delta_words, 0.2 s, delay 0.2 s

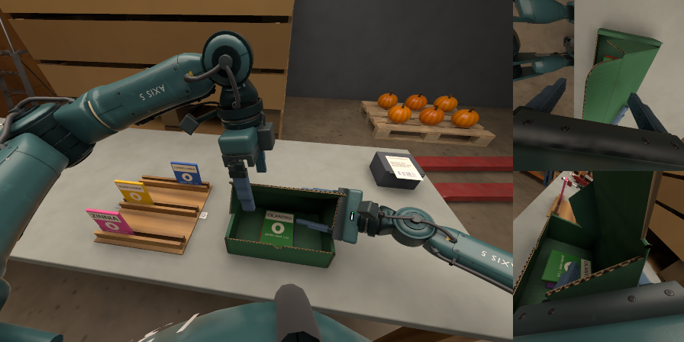R 116 383 307, -87 23 43, 17 -68 71, 66. L -2 266 268, 16 98 -13, 21 10 97, 102. Base. Head 9 41. Camera 491, 0 66 75, 100 0 0

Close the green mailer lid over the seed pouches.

R right 1 tipaway 0 close 2 L right 75 down 24 near 13 tipnear 6 ccw 2 tipleft 12 open 5 B500500500 E500500
